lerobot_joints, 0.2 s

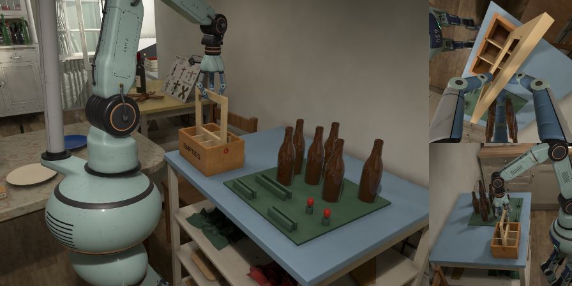R joints 12 3 109 3 62 13, 392 -78 277, -1 2 -100, 90 -44 -2, 27, tips 0 -24 146, 17 11 145, -17 11 145. Torso joints 292. Base. Camera -635 -735 596, 78 49 -39, 53 -85 1
{"j1.pos": 12.0, "j2.pos": 3.2, "j3.pos": 109.0, "j4.pos": 2.5, "j5.pos": 61.9, "j6.pos": 12.8, "grip.pos": 19, "thumb_x.pos": 0.0, "thumb_y.pos": -23.9, "thumb_z.pos": 146.2, "index_x.pos": 17.4, "index_y.pos": 11.4, "index_z.pos": 145.2, "middle_x.pos": -17.1, "middle_y.pos": 10.9, "middle_z.pos": 144.7, "t1.pos": 292.4, "forward.pos": 0.0, "left.pos": 0.0, "turn_left.pos": 0.0}

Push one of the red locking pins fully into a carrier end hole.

{"j1.pos": 12.0, "j2.pos": 3.2, "j3.pos": 109.0, "j4.pos": 2.5, "j5.pos": 61.9, "j6.pos": 12.8, "grip.pos": 22, "thumb_x.pos": 0.0, "thumb_y.pos": -24.4, "thumb_z.pos": 146.4, "index_x.pos": 20.1, "index_y.pos": 11.8, "index_z.pos": 146.1, "middle_x.pos": -21.0, "middle_y.pos": 11.7, "middle_z.pos": 146.8, "t1.pos": 292.4, "forward.pos": 0.0, "left.pos": 0.0, "turn_left.pos": 0.0}
